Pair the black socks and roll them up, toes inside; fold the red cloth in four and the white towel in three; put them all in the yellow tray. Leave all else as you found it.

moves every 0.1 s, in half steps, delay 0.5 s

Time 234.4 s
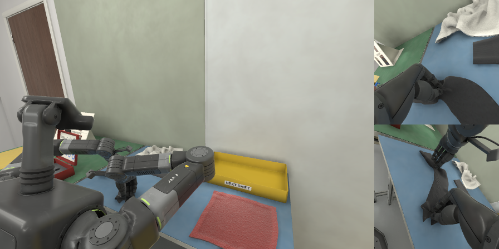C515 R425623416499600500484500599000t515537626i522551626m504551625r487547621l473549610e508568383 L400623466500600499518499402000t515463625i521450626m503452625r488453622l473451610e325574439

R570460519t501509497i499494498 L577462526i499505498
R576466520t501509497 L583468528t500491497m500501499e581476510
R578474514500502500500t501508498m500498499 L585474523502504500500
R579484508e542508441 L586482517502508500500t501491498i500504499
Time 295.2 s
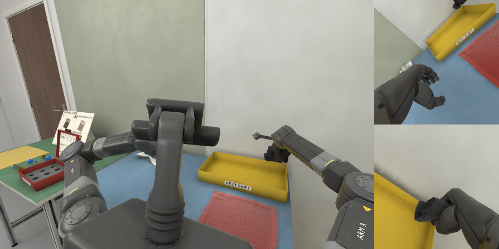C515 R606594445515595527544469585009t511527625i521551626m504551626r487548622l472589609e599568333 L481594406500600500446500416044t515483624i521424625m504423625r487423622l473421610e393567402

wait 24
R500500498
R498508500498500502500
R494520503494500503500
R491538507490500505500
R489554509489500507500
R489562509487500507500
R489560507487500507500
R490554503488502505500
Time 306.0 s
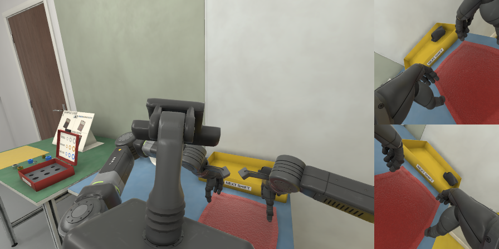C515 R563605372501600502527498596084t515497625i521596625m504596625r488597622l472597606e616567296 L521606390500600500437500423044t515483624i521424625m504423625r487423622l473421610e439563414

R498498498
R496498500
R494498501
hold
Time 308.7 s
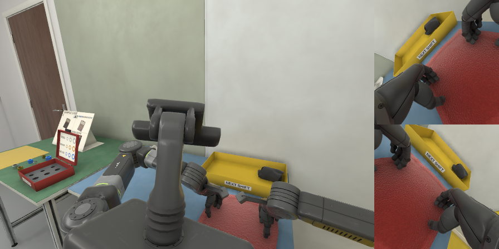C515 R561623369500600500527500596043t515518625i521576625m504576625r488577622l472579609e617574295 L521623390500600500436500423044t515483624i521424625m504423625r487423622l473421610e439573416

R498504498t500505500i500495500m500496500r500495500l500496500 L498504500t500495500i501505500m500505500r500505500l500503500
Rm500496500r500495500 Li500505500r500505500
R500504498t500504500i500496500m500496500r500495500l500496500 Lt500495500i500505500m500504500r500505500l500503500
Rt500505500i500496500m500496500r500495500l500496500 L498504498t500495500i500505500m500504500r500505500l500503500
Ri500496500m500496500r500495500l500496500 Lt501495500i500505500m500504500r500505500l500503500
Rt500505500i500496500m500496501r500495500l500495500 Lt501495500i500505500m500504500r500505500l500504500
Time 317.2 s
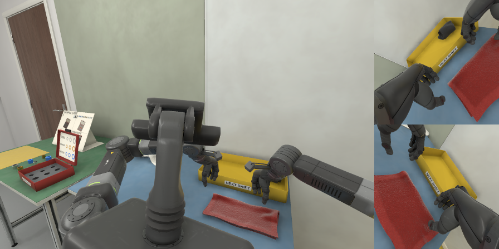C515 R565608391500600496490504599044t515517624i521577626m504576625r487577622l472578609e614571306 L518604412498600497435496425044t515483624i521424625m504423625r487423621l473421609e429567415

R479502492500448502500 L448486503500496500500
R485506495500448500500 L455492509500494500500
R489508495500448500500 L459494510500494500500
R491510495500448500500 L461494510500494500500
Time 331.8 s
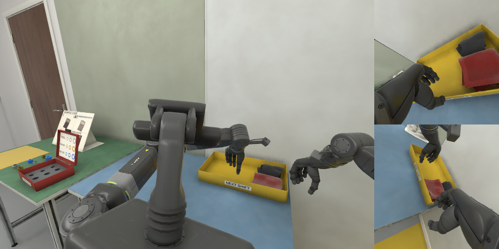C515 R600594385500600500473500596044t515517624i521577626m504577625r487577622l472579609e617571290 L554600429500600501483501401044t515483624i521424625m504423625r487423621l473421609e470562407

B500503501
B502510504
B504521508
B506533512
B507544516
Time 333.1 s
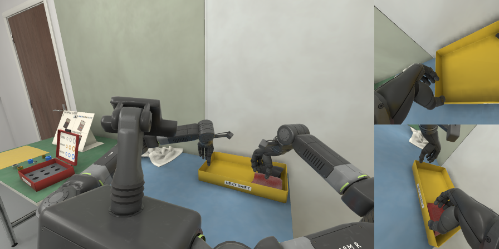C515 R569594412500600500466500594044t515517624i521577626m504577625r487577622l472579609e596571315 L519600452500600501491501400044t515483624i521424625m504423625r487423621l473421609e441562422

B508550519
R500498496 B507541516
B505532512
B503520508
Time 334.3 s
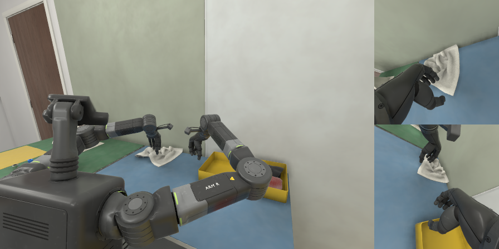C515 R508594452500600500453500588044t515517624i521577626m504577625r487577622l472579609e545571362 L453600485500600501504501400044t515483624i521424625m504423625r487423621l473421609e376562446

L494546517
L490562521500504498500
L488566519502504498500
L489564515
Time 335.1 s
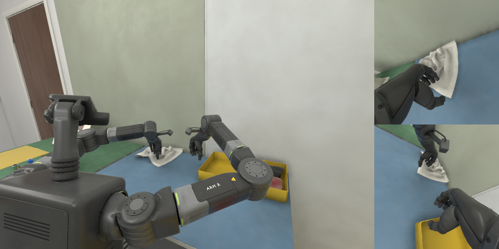C515 R508595452500600500453500589044t515517624i521577626m504577625r487577622l472579609e545571362 L452611489500600501502501400044t515483624i521424625m504423625r487423621l473421609e375568447

hold
hold
Lm500500501
hold
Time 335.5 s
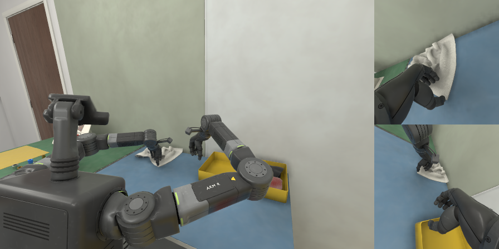C515 R508594452500600500453500588044t515517624i521577626m504577625r487577622l472579609e545571362 L451622491500600502502502400044t515483624i521424625m504423625r487423621l473421609e373573448

L498502498t500497500i500502500m500502500r500503500l500504500
L498504498t500495500i500505500m500505500r500505500l500506500
Ll500506500
Lt500496500i500505500m500504500r500505500l500505500
L498506496t500496500i500505500m500504500r500505500l500505500
Lt500496500i500505500m500504500r500505500l500505500
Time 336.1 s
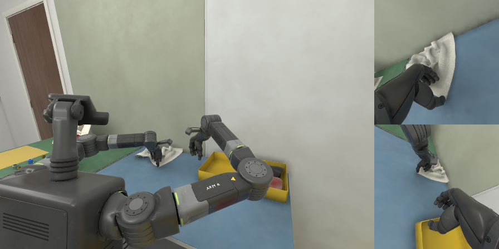C515 R508594452500600500453500588044t515517624i521577626m504577625r487577622l472579609e545571362 L451623491500600502502502400044t515483624i521424625m504424625r487424621l473422609e373575448

Lt500496500i500505500m500504500r500505500l500505500
Lt500496500i500505500m500504501r500505500l500505500
Lt500495500i500505500m500504501r500505500l500505500
Lt500495500i500505500m500504500r500505500l500505500
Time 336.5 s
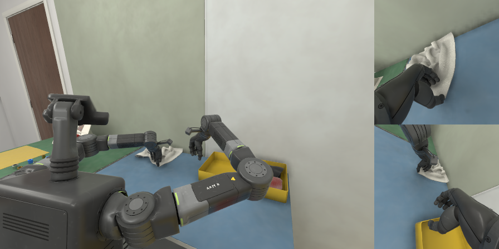C515 R508594452500600500453500588044t515517624i521577626m504577625r487577622l472579609e545571362 L452623491500600502502502400034t515479624i521429625m504429625r487430621l472429609e373575448

Lt500495500i500505500m500505500r500505500l500505500
Lt500495500i500506500m500504500r500505500l500505500
Lt500495500i500506500m500504501r500505500l500505500
Lt500495500i500506500m500504501r500505500l500505500
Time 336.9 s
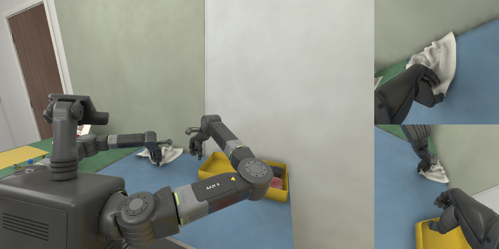C515 R508594452500600500453500588044t515517624i521577626m504577625r487577622l472579609e545571362 L452623491501600502502502400025t515475624i521435625m504434625r487437621l472436609e373575448

L496504496t500495500i500506500m500505500r500505500l500505500
Lt500495500i500507499m500505500r500505500l501505500
L498506496t500494500i500507499m500505500r501506500l501505500
Lt500493499i500505499m500505500
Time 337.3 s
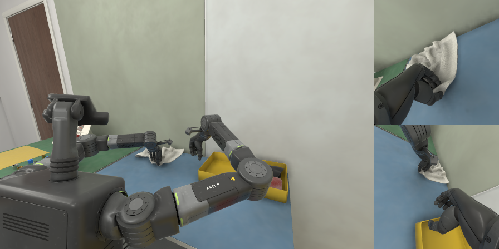C515 R508594452500600500453500588044t515517624i521577626m504577625r487577622l472579609e545571362 L452623491501600503502503400013t515469624i521441626m504440625r487443622l472442609e373575448

L498506496t500497499i500502499m500506500
Lt501490498i499506498m500502499
Lt501484496i499509497m500503498
Lt502478493i499511496m500504497
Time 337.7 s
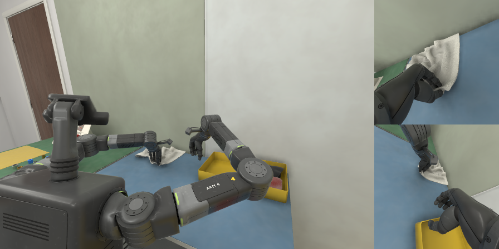C515 R508594452500600500453500588044t515517624i521577626m504577625r487577622l472579609e545571362 L451623491501600503502503400005t515466625i521446626m504445626r487449622l472449609e373575448

hold
Lt502479493
hold
hold
hold
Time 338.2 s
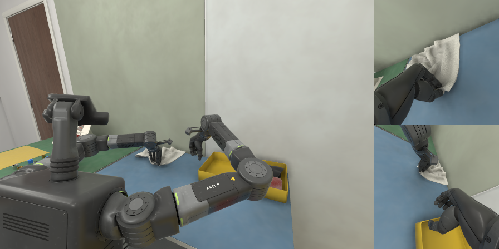C515 R508594452500600500453500588044t515517624i521577626m504577625r487577622l472579609e545571362 L452623491500600502502502400003t515466626i521448626m504447626r488452622l473451609e373575448

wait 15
Rt500494500i500505500m500506500r500505500l500505500 L491498487500504500500t502481494i499511496
R494498499500498500500t500492500i500508500m500508500r500508500l500508500 L481492472500506500500t501483495i499510497m500504499
R480500500500494500500 L467484453500510502500t501484495
R466502501500488500500 L453480436500512502500t501485495
R450506503500482500500 L440484426500516500500i499509497
R438510506500476500500 L434494424498518500500t501485496e422494500
R432512507500474498500 L430498423496518500500i500508497e421494496
R432514507500474498500 L430498423496518500500e425498492
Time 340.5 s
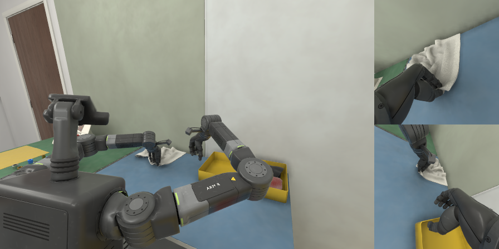C515 R508595452500600500453500588054t515512624i521581626m504582625r487582622l472584609e545571362 L450622489500600502499502400003t515465626i521447626m504447626r488452622l473451609e370575449

R432512507500474500500 L432498423496518500500e426498487
R432512507500472500500 L432500423496518500500
R436512507500474500500 L434500424496518502500
R440512504500476500500 L438500430496516502500
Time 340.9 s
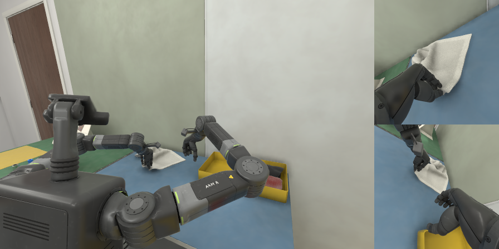C515 R499596453500600500443500582060t515509624i521584626m504584625r487585622l472587609e543571367 L439620475500600503489503401003t515466626i521448626m503447626r488452622l473451609e356573449

R454508505502482500500 L452498447498512500500
R468504503500488500500 L468498463498508500500
R484502500500494502500 L484500482
hold
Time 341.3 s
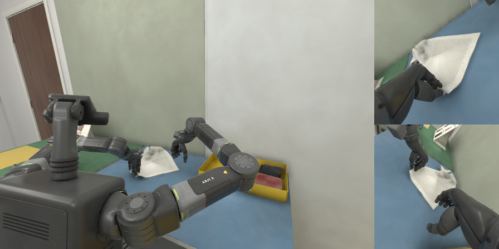C515 R485599455501600500428501569060t515509624i521584626m504584625r487585622l472587609e540572375 L425620459501600501476501403003t516466626i522449626m503447626r488452622l473451609e340572447

R502498498
hold
hold
hold
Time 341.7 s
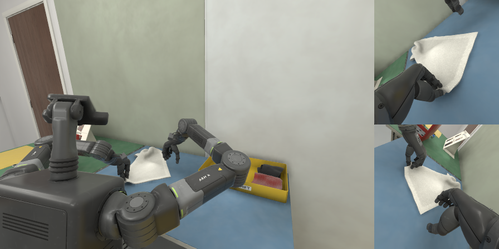C515 R475601456501600500419501558060t515509624i521584626m504584625r487585622l472587609e536573382 L415620447500600500467500406003t516467626i522449626m503447626r488452622l473451609e329573444

L502498498
R500498498
hold
R500498498
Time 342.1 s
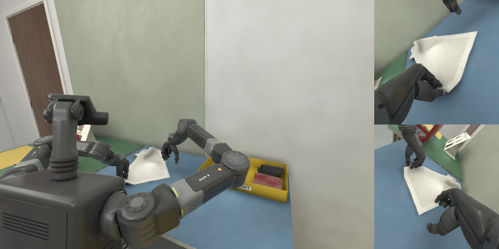C515 R474601456500600500418500558060t515509624i521584626m504584625r487585622l472587609e536573382 L414620447500600499467499406003t516467626i522449626m503447626r488452622l473451609e329574444

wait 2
R490508501500498500500 Lt500480494i498509497m501505498
R478522502500494500500e493504513 Lt501478493i498511496m501506497
R460542506500490500500e486514524 Lt501477493
R449554509502486500500e481522530 L500498500
R451560509502486502500e481528528 L506496499
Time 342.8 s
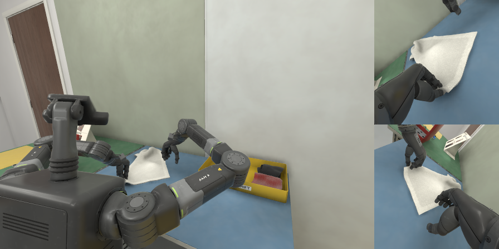C515 R475601456500600500418500558060t515509624i521584626m504584625r487585622l472587609e536573382 L415620447500600499467499406003t516467626i522449626m503447626r488452622l473451609e329574444

R465558508502490502500 L510496501
R480552504 L516494502
R492542499500498500500 L518492502
R498530498 L514492503
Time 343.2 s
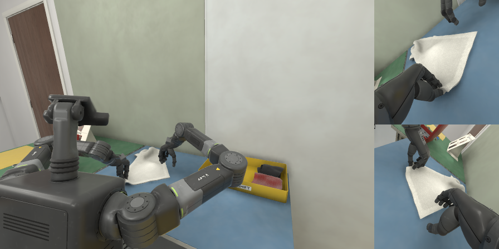C515 R469608458500600500415500553060t515509624i521584626m504584625r487585622l472587609e535575384 L415620447500600499467499406002t516465626i522448626m504447626r488452622l473451609e329574444

R500518498 L510494501
R500508498
hold
hold
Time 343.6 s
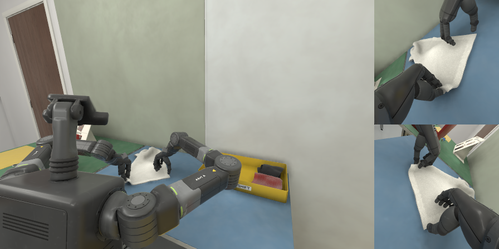C515 R462620459499600501412499548060t515509624i521584626m504584625r487585622l472587609e532580389 L417620447500600499467499406002t516465626i522448626m504447626r488452622l473451609e332573445

Rt500505500i500498500m500497500r500497500l500497500
Rt500507500i500495500m500495500r500495500l500495500 L500498500
Rr500495500l500495500
R502506498i500495500m500495500r500495500l500495500
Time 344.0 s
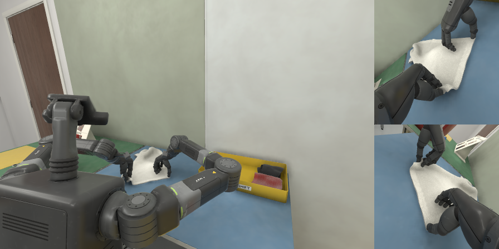C515 R462623459499600501412499548060t515509624i521584626m504584625r487585622l472587609e532583388 L419619448500600499467499406002t516465626i522448626m504447626r488453622l473451609e334573445

Rt500504500i500495500m500495500r500495500l500495500
Rt500504500i500495500m500495500r500495500l500495500
Rt500504500i500495500m500495500r500495500l500495500
R500506498t500505500i500495500m500495500r500495500l500495500
Ri500494500m500495500r500495500l501495500
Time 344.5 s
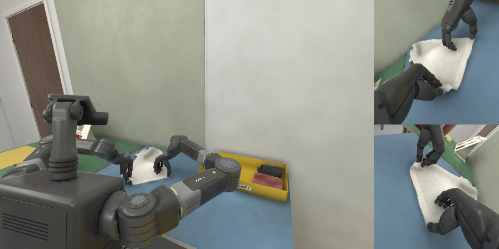C515 R462623459499600501412499548054t515512624i521582626m504581625r487581622l472583609e532583389 L419619448500600499467499406002t516465626i522448626m504447626r488453622l473451609e334573445

Rt500505500i500494500m500495500r500495500l501495500
Rt500505500i500494500m500495500r500495500l500495500
Rt500505500i500494500m500496500r500495500l500495500
Rt500506500i500494500m500496500r500494500l500495500
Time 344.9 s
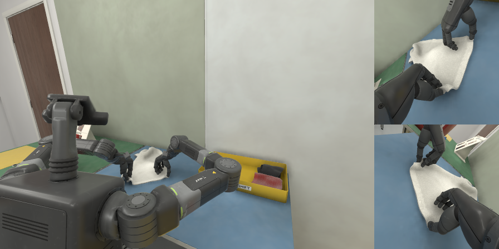C515 R462623459499600501412499548046t515515624i521576626m504575625r487574622l472576609e532583388 L419619448500600499467499406002t516465626i522448626m504447626r488453622l473451609e334573445

Rt500506500i500494500m500496500r500494500l500495500
Rt501506500i500494500m500496500r500494500l500495500
R502506498t501506500i500493500m500496501r500494500l500495500
Rt501507499i500493499m500496500r500494500l500495500
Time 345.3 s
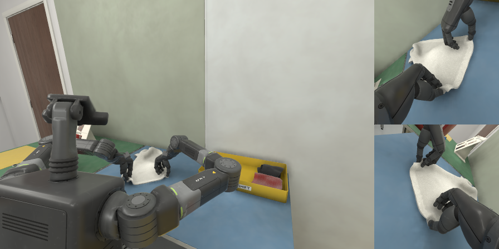C515 R462623459499600501412499548036t515518624i521570626m504569625r487568622l473569609e532583389 L419619448500600499467499406002t516465626i522448626m504447626r488453622l473451609e334573445

Rt500507500i500493499m500495500r500494500l500495500
Rt500506500i500493500m500495500r500494500l500495500
Rt500505500i500495500m500495500r500494500l500494500
Rt500507500i500493499m500495500r500494500l500494500
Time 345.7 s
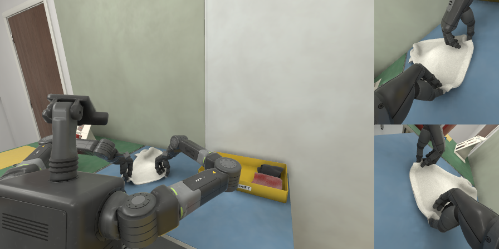C515 R462623459499600501412499548026t514523625i521563626m504564625r487560622l472563609e532583389 L419619448500600499467499406002t516465626i522448626m504447626r488453622l473451609e334573445

Rt500507500i500492499m500495500l501495500
Rt500508500m500495500
Rt500504499i500495498m500495499
Ri500497499m500494499
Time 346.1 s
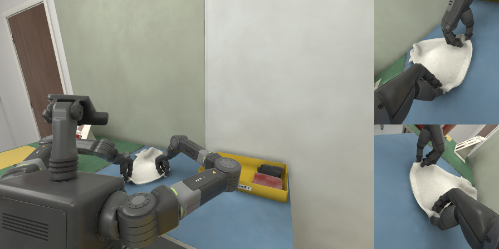C515 R462623459499600501412499548013t515529625i521556626m504558625r487553622l472556609e532583389 L419619448500600499467499406002t516465626i522448626m504447626r488453622l473451609e334573445

R502506498t500507498m500498499
Rt501513497i499496499m500498499
Rt502519495i499493497m500497498
Rt502521493i499490496m500495497
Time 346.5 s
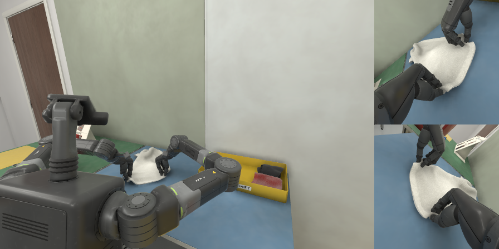C515 R462623459499600501412499548004t515533626i521551626m504554626r487547622l473550610e532583389 L419619448500600499467499406002t516465626i522448626m504447626r488453622l473451609e334573445

hold
R500506498
Rm501495498
hold
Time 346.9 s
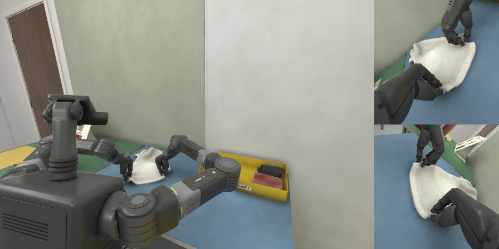C515 R462623459499600501412499548003t515533625i521550626m504552626r487547622l473549609e532583389 L419619448500600499467499406002t516465626i522448626m504447626r488453622l473451609e334573445

hold
hold
hold
R500508496
R500506496
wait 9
R500508496
hold
R500506496
hold
hold
hold
hold
R500496498500502502500t501518495i498491497 L500490500502502500500t501480493
R502482500500504504500t501516495i498492497m500496498 L500480500506504497500t500482494i499511496m500505498e496486496
R504460504503508508500 L500464502510506497500t500483495
R507440505505512510500t501515495 L502454504512510495500t500484495i499510497
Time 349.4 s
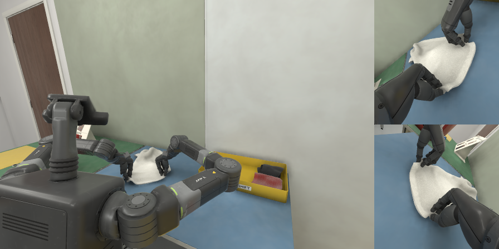C515 R462623459499600501412499548002t515535625i523551626m504553626r487547622l473549609e532583389 L419619448500600499467499406002t516465626i522448626m504447626r488453622l473451609e334573445

R507430505507514511500t501515496 L503448506512510495500
R505432506507514511500t501514496i499493497 L503450506512510495500
R504450504505510508500 L502460504510508495500
R502468502503506506500 L500474502506506497500t499485496
R500482502i499494498 L498486500504502500500
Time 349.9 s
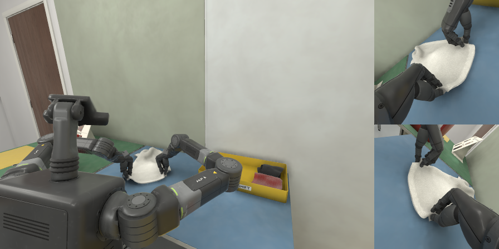C515 R463619460497600502414496550002t515534625i522550626m504553626r487547622l473549609e533582388 L419615448501600503464503407003t516465626i522448626m503447627r488453622l473451609e333570445

hold
hold
Rt501513496
hold
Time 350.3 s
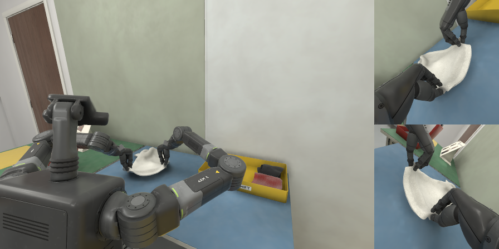C515 R464607461490599507419488558002t515534626i522550625m503553626r487547622l473549609e534579385 L420606450505599510458512410003t516465626i523447627m503447627r488453622l473451609e331567443

hold
R502482502502504502500e502488498 L501482508502502498500
R505462508506508503500 L504462518506502495500e493482493
R510432517511514509500 L505434532511502493500t499486496
R514408523513520513500 L508410543517504492500
R519394528516522514500 L510396553519504490500
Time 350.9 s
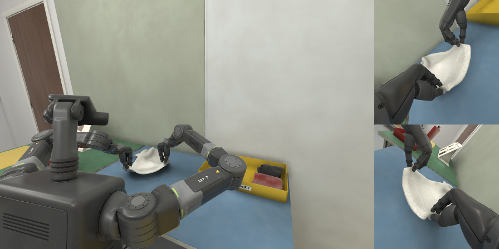C515 R464604462488599507420486559002t515534625i522550626m503553626r487547622l473549609e534578385 L420604450505599512457513411003t516465626i523447627m503447627r488453622l473451609e330566443

R519388530518522514500 L512388557521504490500
R517388530518524514500e494462501 L512388557521504490500e501470492
R515386529518524514500e492458501 L512390555521504488500e503470492
R515388529518522514500e490460501 L510390555521504488500
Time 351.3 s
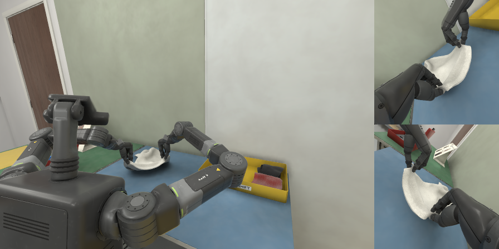C515 R465597464486598512424481562002t514534625i522551626m503553626r487547622l473549609e535575384 L421597454509598516457518412003t516465626i523447627m503447627r488453622l473451609e329563442

R515388531518522514500 L510390557521504488500
R518392536520522514500 L512392561521506488500i498510496
R518396540519522512500 L515396565521508488500
R517398547521522510500 L517400569521508488500
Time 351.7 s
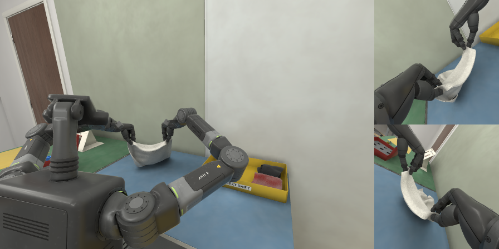C515 R469574471479594526438466571002t514535625i522551626m503553626r487547622l473549609e535568383 L424574467516594529456533417003t516465626i523447627m503447627r488453622l473451609e329557440

R517398550523522508500e468460521 L518400573521508486500e533484505
R517402550523520508500e464462522 L518402575520510484500e533486505
R519402550523520508500t502512497m501495498e460462524 L518400575522510484500e541486506
R519404552523520508500e455466527 L520402576523510486500
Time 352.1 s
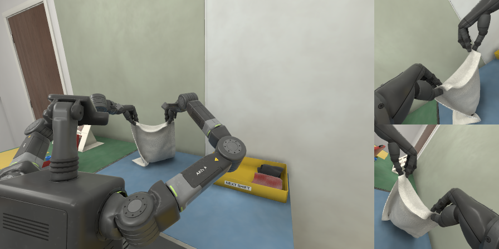C515 R472551479475587542454451574002t514535625i522551626m503554626r487547622l473549609e532560384 L427551480525588541456548424003t516464626i523446627m503447627r488453622l473451609e331552439

R517404552525520507500e449466529 L520404574521510486500
R517406550523520508500e442462526 L520408572519510486500
R515414547521518508500 L517414565519508486500
R511430533517514504500 L513432549515506488500
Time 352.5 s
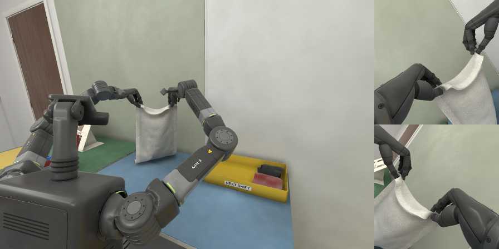C515 R476530490477578558469438572002t514535625i522551626m503554626r487547622l473549609e525552389 L431530496535579551457562434002t516464626i523446627m503447627r488453622l473451609e338549440

R508456521512510503500 L509454531511504493500
R503476510 L505474514508502495500
hold
R500496496502502500500
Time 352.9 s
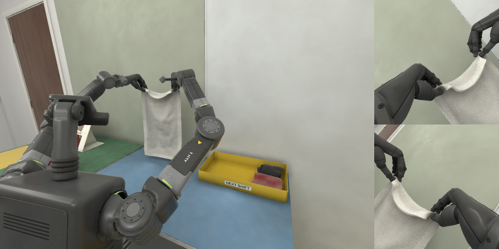C515 R481510503482567572483425564002t514535625i522551626m504554627r487547622l473549609e515544394 L436510513546567558459574447002t516464626i522446627m503447627r488453622l473451609e350545441

hold
R500498496
hold
hold
